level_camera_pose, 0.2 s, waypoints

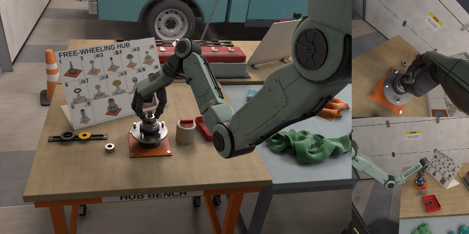R -48 644 957, 0 100 0, -98 0 -21, 25, tips 19 34 148, 31 78 150, 8 77 149, -13 48 79. Camera 774, 4 56 83, 100 -7 0
R488661489500600500402500479025t500500500i500500500m500500500r500500500

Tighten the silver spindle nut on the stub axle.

R488661489500600500401500516008t503516496i499491497m500493498r500500496
